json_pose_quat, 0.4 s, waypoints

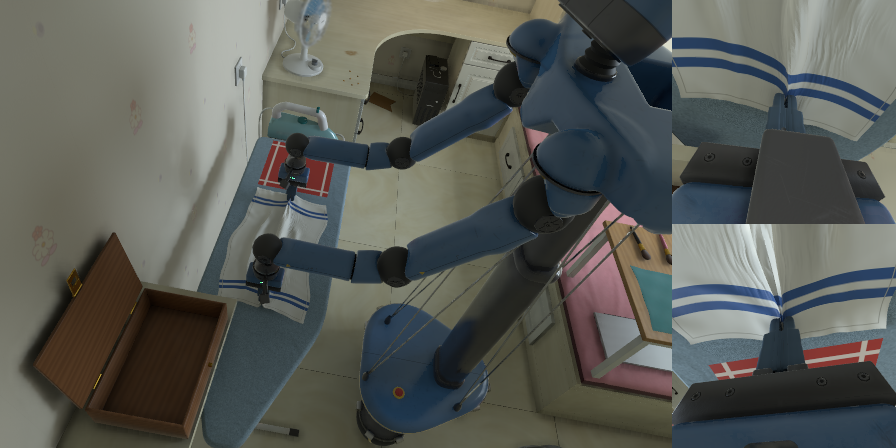R 631 -201 904, 3 1 -100, 100 1 3, 3. L 626 207 905, 3 0 -100, -100 -1 -3, 2. Base. Camera 478 881 2036, -1 -66 -75, -98 -14 14
{"right": {"position": [0.631, -0.201, 0.904], "rotation": [0.007, 0.702, 0.712, 0.012], "gripper": 0.003}, "left": {"position": [0.626, 0.207, 0.905], "rotation": [0.011, -0.712, 0.702, -0.010], "gripper": 0.002}, "base": [0.000, 0.000, 0.000]}

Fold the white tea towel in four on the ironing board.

{"right": {"position": [0.644, -0.193, 0.986], "rotation": [0.062, 0.702, 0.707, 0.065], "gripper": 0.000}, "left": {"position": [0.641, 0.214, 0.986], "rotation": [0.063, -0.704, 0.704, -0.063], "gripper": 0.001}}
